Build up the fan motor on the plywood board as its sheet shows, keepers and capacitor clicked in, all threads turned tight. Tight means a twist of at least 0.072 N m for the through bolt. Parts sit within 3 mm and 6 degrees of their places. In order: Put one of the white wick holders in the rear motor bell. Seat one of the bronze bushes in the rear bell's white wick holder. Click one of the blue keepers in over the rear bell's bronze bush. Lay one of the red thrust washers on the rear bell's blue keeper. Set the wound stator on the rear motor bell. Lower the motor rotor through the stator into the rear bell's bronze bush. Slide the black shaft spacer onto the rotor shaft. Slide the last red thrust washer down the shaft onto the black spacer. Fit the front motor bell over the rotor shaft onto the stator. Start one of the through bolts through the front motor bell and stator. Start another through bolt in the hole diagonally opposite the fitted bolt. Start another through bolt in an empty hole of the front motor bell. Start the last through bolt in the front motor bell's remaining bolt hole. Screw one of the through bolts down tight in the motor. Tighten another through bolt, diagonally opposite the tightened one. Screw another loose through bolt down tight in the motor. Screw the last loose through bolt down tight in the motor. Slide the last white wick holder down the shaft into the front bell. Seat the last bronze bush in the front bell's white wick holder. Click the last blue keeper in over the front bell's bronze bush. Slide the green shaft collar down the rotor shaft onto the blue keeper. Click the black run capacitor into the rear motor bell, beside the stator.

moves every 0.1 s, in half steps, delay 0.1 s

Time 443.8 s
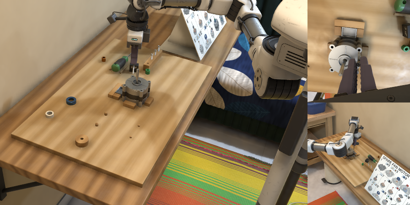C537 R500686555500600500504500600008e586639583

R500504500
R500510500
R500512500
R500512500
R500510500
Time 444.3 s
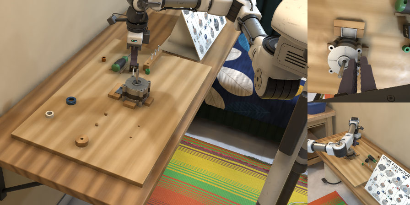C537 R500687555500600500504500600008e586639583

R500510500
R500512500
R500512500
R500510500
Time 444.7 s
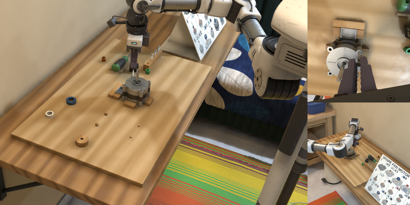C537 R500690555500600500504500600008e586641583

R500510500
R500512500
R500512500
R500510500
